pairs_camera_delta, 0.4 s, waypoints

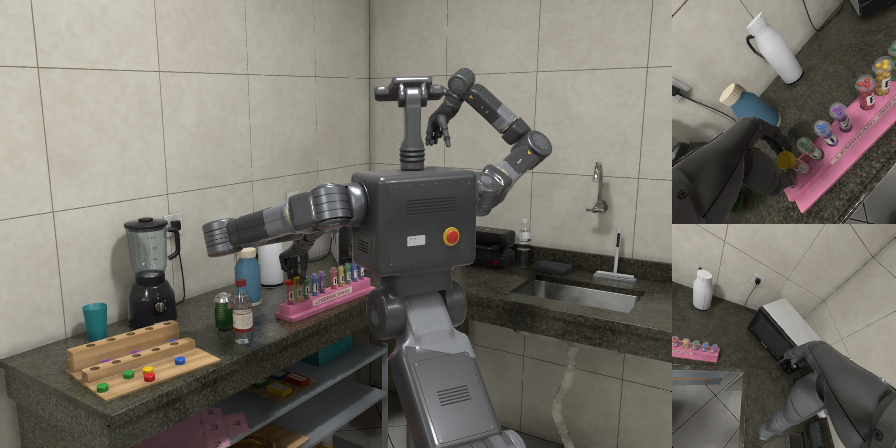R 340 -270 2066, 2 98 19, -40 -17 90, 96, tips 15 -12 123, 21 106 124, 4 106 125, -13 107 122, -28 104 102. L -123 178 1996, 1 98 19, 59 15 -80, 24, tips 14 -26 124, 24 -66 125, 7 -66 125, -10 -43 56, -22 -42 51. Base. Camera 681, -1 -98 -19

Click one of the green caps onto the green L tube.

R: position x=+0 y=+0 z=+0 rotation rx=+0.1 ry=+0.1 rz=+0.1 | L: position x=-8 y=-36 z=-14 grip=+9 thumb thumb_x=+0 thumb_y=+5 thumb_z=+0 index index_x=+0 index_y=-6 index_z=+0 middle middle_x=+0 middle_y=-5 middle_z=+0 ring ring_x=+0 ring_y=+2 ring_z=+8 little little_x=+0 little_y=+2 little_z=+6 | base forward=+0 left=+0 turn_left=+0.0
